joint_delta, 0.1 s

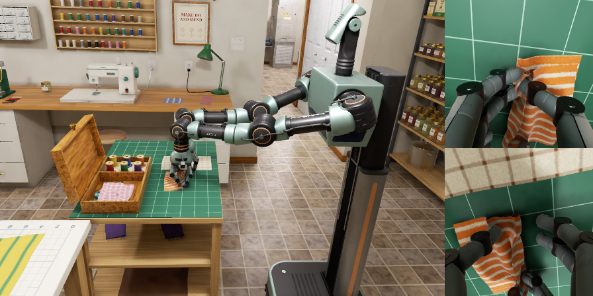R joints 62 -18 32 -7 -94 -158, 663 -50 888, 0 2 -100, -99 12 0, 39, tips 0 -29 145, 12 28 147, -12 28 146. L joints 66 -17 23 -6 -89 -159, 669 51 881, 0 -2 -100, 100 9 0, 0, tips 0 7 146, 12 -5 148, -12 -4 148. Torso joints 700. Base. Camera 569 1316 1582, -4 -92 -40, -100 3 3

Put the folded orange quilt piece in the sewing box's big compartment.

R516501474506510503501t500500500i500500500m500501500 L492499519497488499500t500484492i500513494m500514493 B500500500
